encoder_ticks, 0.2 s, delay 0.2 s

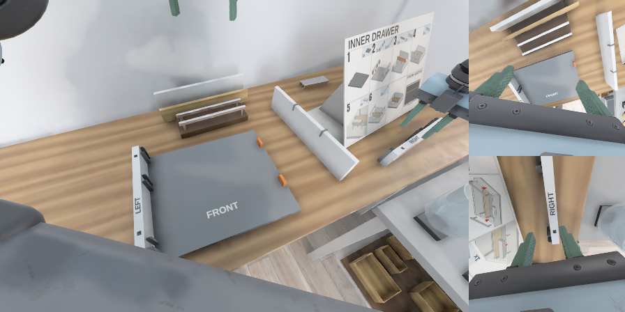R joints 121 41 -85 60 88 -96 61, 641 -371 111, 0 0 -100, -66 -76 0, 43. L joints 147 14 -94 44 -74 110 -148, 625 175 332, 0 0 -100, 0 -100 0, 110. Torso joints 367. Base. Head 13 53. Camera 201 16 441, 59 13 -79, 22 -98 0
3429,2509,1084,2733,3049,954,2737,43,3716,2203,981,2545,1209,3302,364,110,367,0,0,2048,2192,2647

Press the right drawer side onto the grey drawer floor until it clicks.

3430,2496,1056,2624,3053,986,2701,43,3719,2203,981,2543,1209,3305,364,110,366,0,0,2048,2192,2647
